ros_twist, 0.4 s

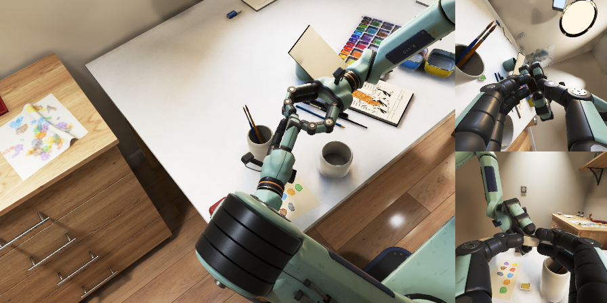R 581 47 207, 0 100 0, 100 0 0, 21, tips 0 -24 159, 15 16 159, -15 22 161. L 576 64 205, 57 -82 -6, -22 -22 95, 11, tips 0 22 177, 15 -9 178, -15 -13 178. Camera 165 466 975, 49 -26 -83, -60 -80 -10

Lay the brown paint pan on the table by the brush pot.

right_twist: {linear: {x: -0.003, y: 0.000, z: 0.000}, angular: {x: 0.00, y: 0.00, z: 0.00}}
right_gripper: {position: 0.018}
right_thumb: {thumb_x: 0.000, thumb_y: -0.008, thumb_z: 0.004}
right_index: {index_x: 0.000, index_y: 0.000, index_z: 0.000}
right_middle: {middle_x: 0.000, middle_y: 0.007, middle_z: 0.001}
left_twist: {linear: {x: 0.000, y: 0.000, z: 0.000}, angular: {x: 0.00, y: 0.00, z: 0.00}}
left_gripper: {position: 0.000}
left_thumb: {thumb_x: 0.000, thumb_y: 0.002, thumb_z: 0.003}
left_index: {index_x: 0.000, index_y: 0.000, index_z: 0.002}
left_middle: {middle_x: 0.000, middle_y: 0.000, middle_z: 0.000}
